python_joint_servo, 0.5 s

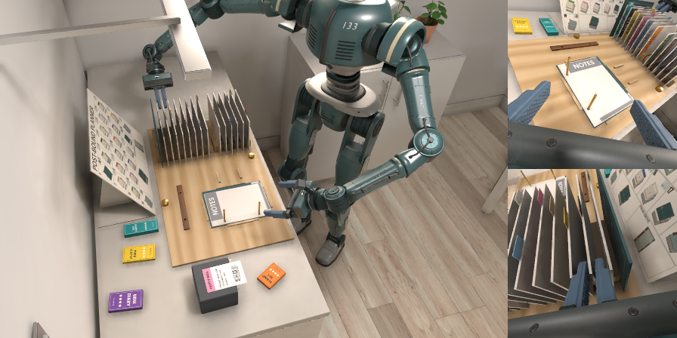R joints 59 70 -92 54 -19 62 -109, 478 -482 141, 42 67 -62, 85 -53 0, 10. L joints 51 45 -72 72 136 -45 97, 548 146 149, 24 -85 -46, -95 -30 7, 110. Torso joints 491. Base. Camera 1266 677 1199, -53 -46 -72, -67 74 2
right.servo_j([1.024, 1.230, -1.601, 0.937, -0.329, 1.088, -1.911])
right.gripper.move(0.010)
left.servo_j([0.892, 0.779, -1.253, 1.254, 2.367, -0.786, 1.686])
left.gripper.move(0.110)
torso.move(0.491)
base.move(0.000, 0.000, 0.000)

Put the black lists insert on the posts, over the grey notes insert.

right.servo_j([1.030, 1.243, -1.593, 0.952, -0.324, 1.098, -1.903])
right.gripper.move(0.000)
left.servo_j([0.892, 0.779, -1.253, 1.255, 2.367, -0.785, 1.686])
